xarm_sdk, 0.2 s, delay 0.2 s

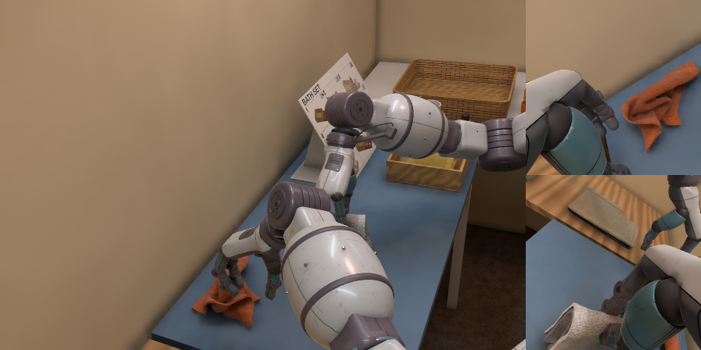R 660 -49 951, 0 1 -100, 11 99 1, 2, tips 21 39 154, 36 60 154, 6 63 154. L 759 193 940, 0 0 -100, -100 0 0, 52, tips 21 -22 153, 30 -94 155, 6 -94 155. Camera 343 943 1693, 38 -77 -50, -91 -40 -8
right.set_servo_cartesian([660.3, -49.0, 951.0, 179.5, -0.2, 173.5])
right.set_gripper_position(15)
right.move_thumb(21.5, 38.7, 153.7)
right.move_index(36.3, 59.6, 154.1)
right.move_middle(5.6, 62.6, 154.4)
left.set_servo_cartesian([759.2, 193.3, 940.4, 179.8, 0.2, -89.9])
left.set_gripper_position(368)
left.move_thumb(20.8, -22.1, 153.3)
left.move_index(29.7, -94.0, 155.0)
left.move_middle(5.8, -94.1, 154.5)

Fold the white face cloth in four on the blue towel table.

right.set_servo_cartesian([651.9, -78.5, 965.3, 179.6, -0.2, 161.7])
right.set_gripper_position(0)
right.move_thumb(23.9, 66.5, 144.6)
right.move_index(29.1, 46.2, 148.0)
right.move_middle(6.3, 55.4, 150.9)
left.set_servo_cartesian([759.0, 193.3, 940.2, 179.8, 0.3, -89.9])
left.set_gripper_position(370)
left.move_thumb(21.0, -21.8, 153.3)
left.move_index(29.7, -94.1, 154.9)
left.move_middle(5.9, -94.0, 154.5)
